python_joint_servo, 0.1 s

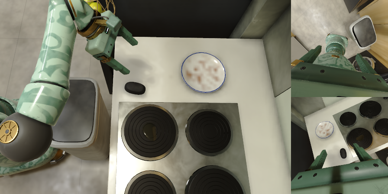R joints 126 62 -108 105 105 -122 137, 541 -450 227, 33 -55 -76, -85 -53 1, 85. L joints 134 12 -97 124 145 -87 130, 287 0 195, 0 0 -100, 0 -100 0, 110. Torso joints 290. Camera 321 -708 806, 27 22 -94, 71 -71 3
right.servo_j([2.199, 1.076, -1.889, 1.826, 1.835, -2.123, 2.388])
right.gripper.move(0.085)
left.servo_j([2.345, 0.204, -1.691, 2.157, 2.536, -1.510, 2.274])
left.gripper.move(0.110)
torso.move(0.290)

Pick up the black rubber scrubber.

right.servo_j([2.185, 1.102, -1.840, 1.854, 1.846, -2.158, 2.406])
left.servo_j([2.396, 0.196, -1.714, 2.175, 2.537, -1.454, 2.254])
torso.move(0.268)
